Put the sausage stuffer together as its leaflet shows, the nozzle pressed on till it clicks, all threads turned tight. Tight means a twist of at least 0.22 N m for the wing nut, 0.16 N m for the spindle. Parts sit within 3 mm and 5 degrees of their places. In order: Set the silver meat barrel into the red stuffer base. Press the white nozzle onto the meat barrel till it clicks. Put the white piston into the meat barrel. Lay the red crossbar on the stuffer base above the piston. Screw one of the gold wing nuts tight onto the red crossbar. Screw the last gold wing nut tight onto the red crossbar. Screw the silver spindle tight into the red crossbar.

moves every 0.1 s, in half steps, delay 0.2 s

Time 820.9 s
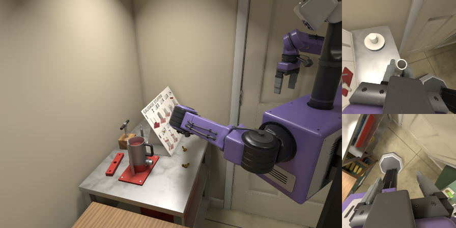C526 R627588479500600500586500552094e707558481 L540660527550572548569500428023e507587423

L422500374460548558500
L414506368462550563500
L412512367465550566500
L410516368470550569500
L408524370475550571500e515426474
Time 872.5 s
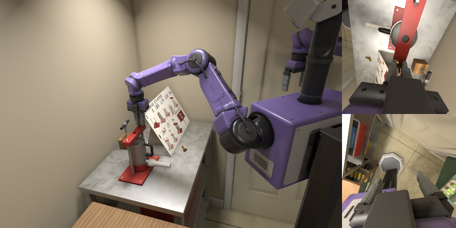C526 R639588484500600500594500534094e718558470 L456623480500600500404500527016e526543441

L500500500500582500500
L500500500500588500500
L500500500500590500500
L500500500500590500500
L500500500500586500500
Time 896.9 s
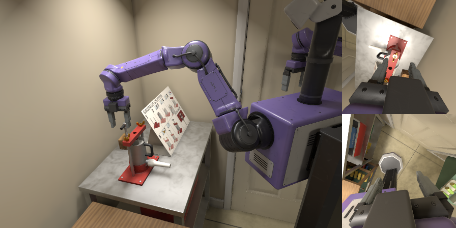C526 R639588484500600500594500534094e718558470 L441606447500600500401500511058e521534428

hold
hold
hold
hold
B504500496
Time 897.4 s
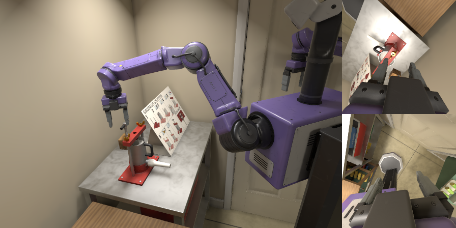C526 R639588484500600500594500534094e718558470 L439604447500600499401500485058e520535430

B516500485
B533499468
B547498450
R500506519 L499506522 B554497442
B553497444
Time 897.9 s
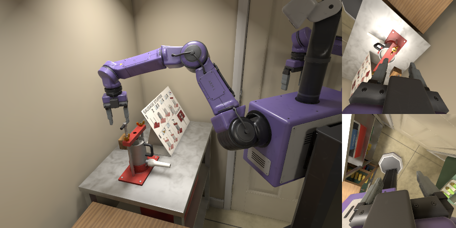C526 R640587487500600501595500532094e718558473 L439604455500600500401500488058e519535438

B546497451
B532498465
L502494483 B515498483
R498496486
L497496484
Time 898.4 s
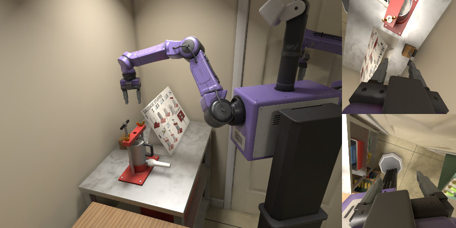C526 R649588508500600499599500515094e723558477 L445605510500600499400500505058e521535476

hold
L498500501
L501502507500500500500
hold
hold
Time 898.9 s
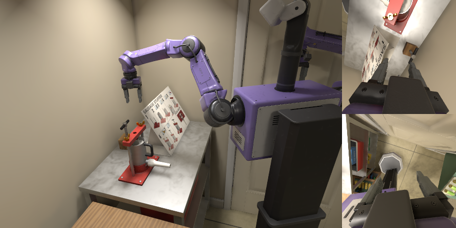C526 R649588506500600500599500515094e724558477 L446604510500600500400500506058e522535477

R499498496
hold
hold
hold
L487518506 B500500500
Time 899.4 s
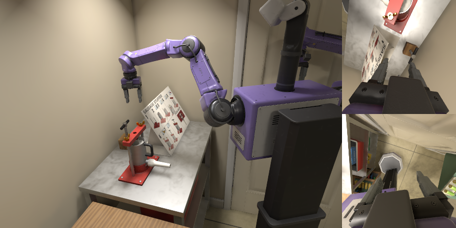C526 R649588506500600500599500515094e724558477 L445604510500600500400500505058e521535477

L471538509
L451566516
L433586524
L424600529
L423602527
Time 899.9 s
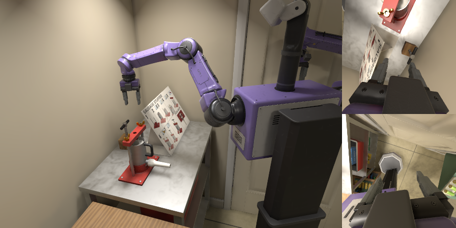C526 R649588507500600500599500515094e724558477 L442609511500600500400500505058e517538479

L433590524
L446570517
L467544510
hold
hold
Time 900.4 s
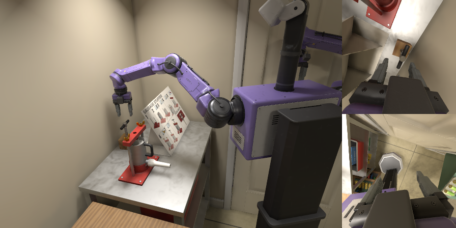C526 R649588507500600500599500515094e724558477 L428628516501600499400501505058e502554482

hold
hold
hold
L497514503
L497530505
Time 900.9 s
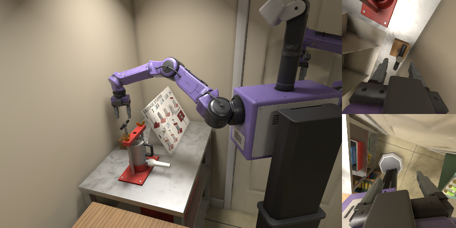C526 R649588507500600500599500515094e724558477 L426630517500600500400500505058e500556482

L497548505500498500500
L497556505
L497558503
L498554501
L500542500
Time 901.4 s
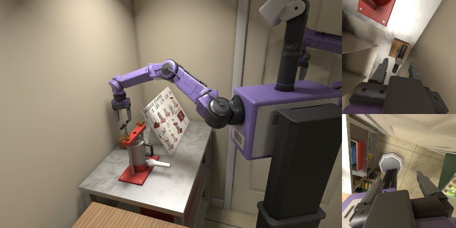C526 R649588507500600500599500515094e724558477 L425637518500600500400500505058e498560483

L500526500e502516509
hold
L500504500
hold
L502500499501500502460
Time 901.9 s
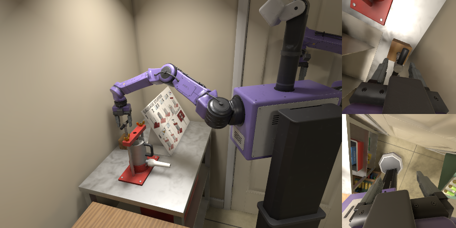C526 R649588507500600500599500515094e724558477 L425645518500600500400500504058e498564485

L502500499501500502460
L502500499500500500460
L500500500500500500490
L500500500502500499490
L500500500502500499490
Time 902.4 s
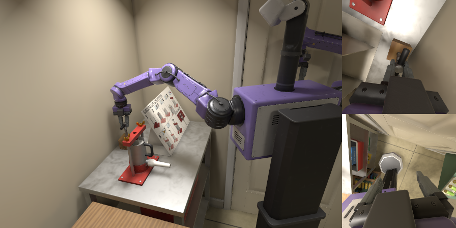C526 R649588507500600500599500515094e724558477 L425645518499600500400499505023e498564485

hold
hold
L500500500500500500500
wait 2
L500484500
L500466500
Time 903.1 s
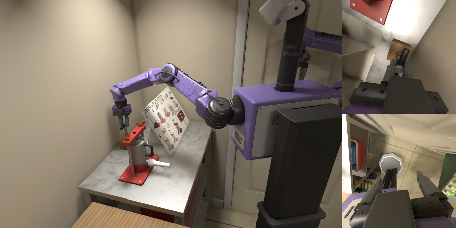C526 R649588507500600500599500515094e724558477 L425645518500600500400500505023e498564485

L500440500
L502422499
L502408499
L502404496
L507402483500498500500
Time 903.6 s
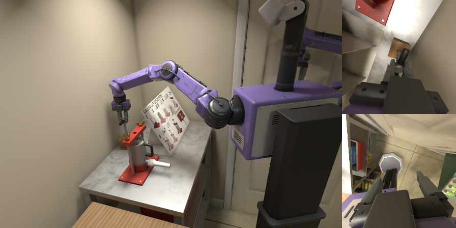C526 R649588507500600500599500515094e724558477 L425636518500600501400500505023e499560484

L515404468500494500500
L527404442500490500500
L538402419500486500500e560416472
L548400400500484500500
L552400392499482498500
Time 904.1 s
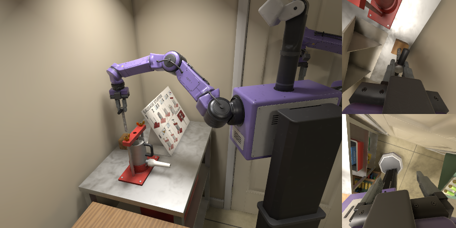C526 R648588507500600500599500515094e724558477 L427617512500600501400500501023e503549479

L555400389499482498500
L553404387499482498500
L553408387499480498500
L555414386500480500500
L556436382500480500500e572460461
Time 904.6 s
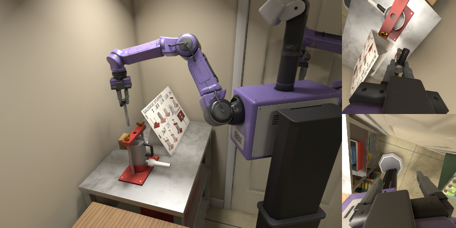C526 R649588507500600500599500515094e724558477 L438597491500600501401500489023e517532470

L557460379499480498500e571476484
L553484390499482498500e560488499
L543498409499484498500
L528504444
hold
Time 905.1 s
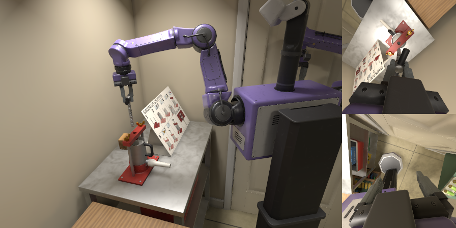C526 R649588507500600500599500515094e724558477 L449587467500600501403500475023e531524464

hold
hold
hold
L498510504498500501500
L497522508
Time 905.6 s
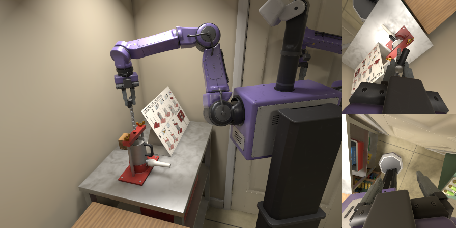C526 R649588507500600500599500515094e724558477 L451587462500600501404500472023e535523463

L498528510
L498526510500500503500
L498520507
L500516503
L502512499
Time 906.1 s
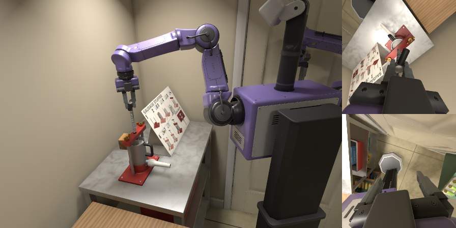C526 R649588507500600500599500515094e724558477 L451592464499600500404499472023e534524465

L502508499500504500500
L502506499500524500500
L502506499500548500500e499496490
L502506499500570500500e499500498
L502506499500582500500
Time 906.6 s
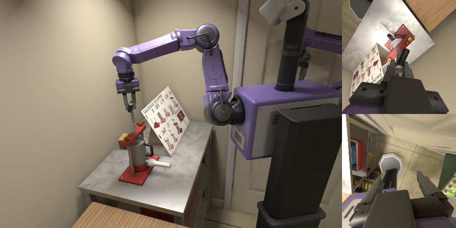C526 R649588507500600500599500515094e724558477 L451593464499600500402499478023e534524465

L502506499500588500500e498502501
L500506497500592500500e498500501
L500506497500592500500
L500506497500588500500e500502503
L500500497500570500500
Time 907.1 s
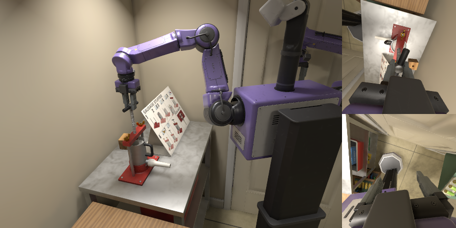C526 R649588507500600500599500515094e724558477 L451594464499600501406499535023e534524464

L500494497500548500500
hold
L500492497
hold
hold
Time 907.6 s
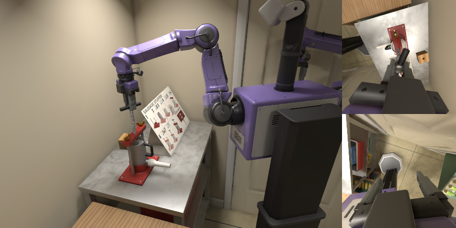C526 R649588507500600500599500515094e724558477 L451594464500600501427499568023e534524464

L502498499
hold
hold
hold
L502498499500500500500
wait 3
L502498499500500500540
L502500499500500500540
L502500499500500500540
L500500500500500500526
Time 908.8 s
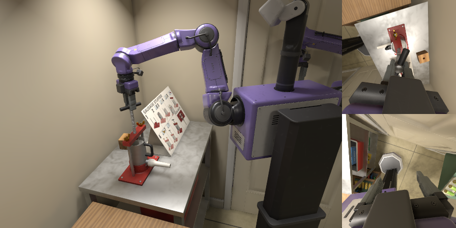C526 R649588507500600500599500515094e724558477 L451594464500600501427499569025e534524464

hold
hold
hold
L492498507
L479494518498500501500
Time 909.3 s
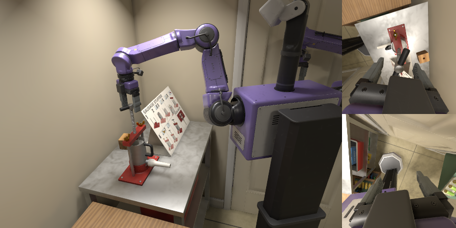C526 R649588507500600500599500515094e724558477 L451594464500600501427499569082e534524464

L458494513
L441498493497496500500
L433502481500492500500
L430502484500488500500
L440502504500488500500
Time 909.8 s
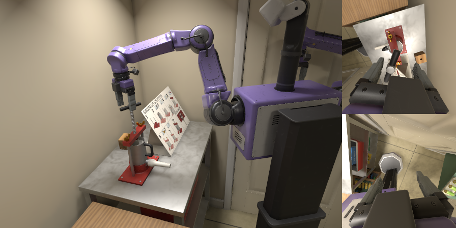C526 R649588507500600500599500515094e724558477 L444593465500600500427500568082e529525464

L454502529500488500500
L476502552501488502500
L500502567500488503500
L524502567500488503500
L544502563500490500500e542504533
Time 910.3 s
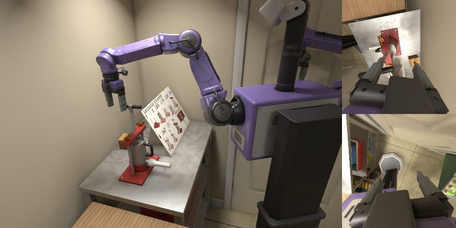C526 R649588507500600500599500515094e724558477 L434593468500600500421500562082e517528464

L556502544500488500500
L562502523500488500500
L556502494500488500500
L546500468500488500500
L527500442502488499500
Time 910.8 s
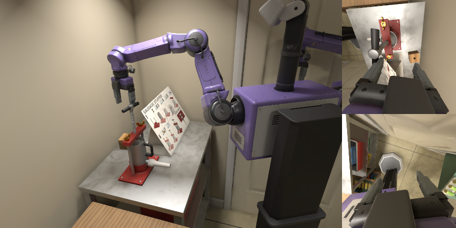C526 R649588507500600500599500515094e724558477 L443594478499600500416499555081e525529469

L506502428500488500500
L483502422499490498500
L461502425499490498500
L445504439499488498500
L436504460500488500500
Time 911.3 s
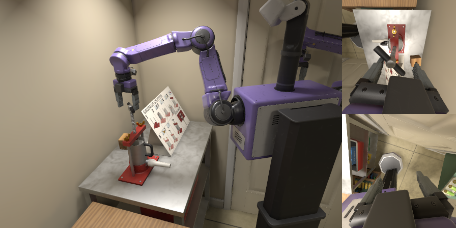C526 R649588507500600500599500515094e724558477 L446594467499600500412499548082e530526467

L440504489500488500500
L448502516500490500500e453520507
L464502544500490500500
L481502564500490503500
L505504573501488502500
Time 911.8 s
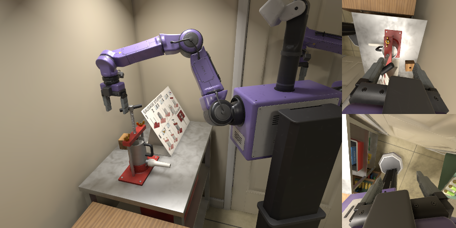C526 R649588506500600500599500515094e724558477 L435595462500600500409500541082e519528464

L526502570501488502500
L544502557500488500500
L554500538500488500500
L556502510500488500500
L552502481500488500500
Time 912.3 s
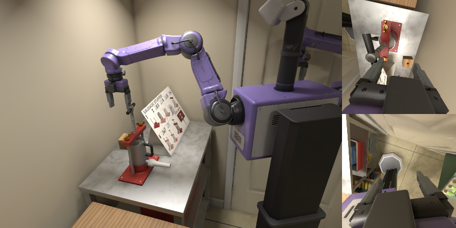C526 R649588507500600500599500515094e724558477 L437595475500600500406500533082e520530469

L540502452500488500500e538490498
L525502431500488500500e520490493
L503502421499488498500e497492487
L483502417499490498500e476494481
L463502427499490498500
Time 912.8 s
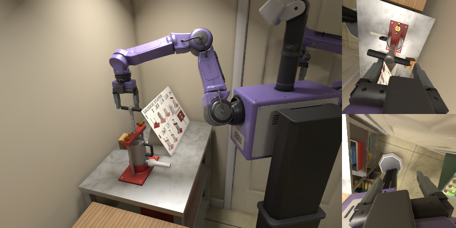C526 R649588507500600500599500515094e724558477 L446596469499600500403499525082e529528470

L449502444500490500500
L444504475500488500500
L444504503500488500500
L454502532500488500500
L466502556500488500500
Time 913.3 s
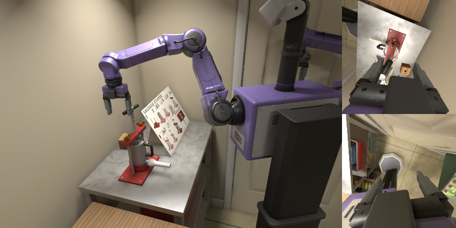C526 R649588507500600500599500515094e724558477 L438596457500600500402500517082e521528466

L487502570500488503500
L507504576501490502500
L526502567501488502500
L542502551500488500500e541502528
L552500524500488500500e549498523
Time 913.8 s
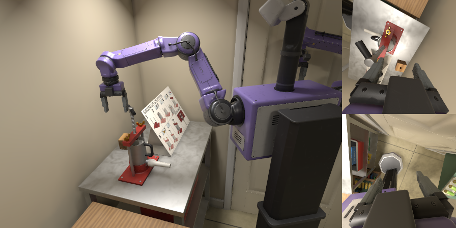C526 R649588507500600500599500515094e724558477 L434597468500600500400500509082e517531468

L556502494500488500500
L551502464500488500500
L541502441500488500500
L524500424499490498500
L505502414499490498500
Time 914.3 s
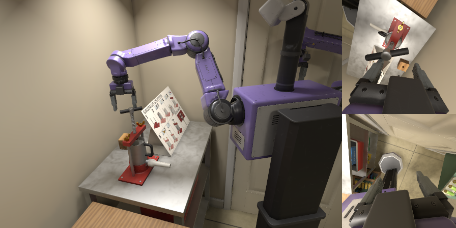C526 R649588507500600500599500515094e724558477 L443598470499600500400499501081e526530472

L481502421499490498500
L465504435500488500500
L453504461500488500500
L445502489500488500500
L448502519500488500500
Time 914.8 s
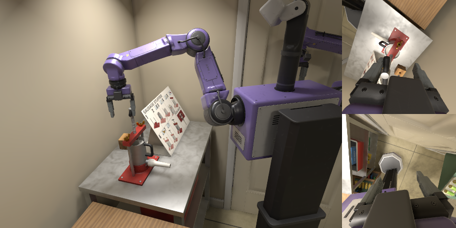C526 R649588507500600500599500515094e724558477 L442598455500600500400500493082e525528468

L454502545500490500500e461522513
L469504564500490500500
L486504576500488500500
L508504573500488500500
L528502560500488500500
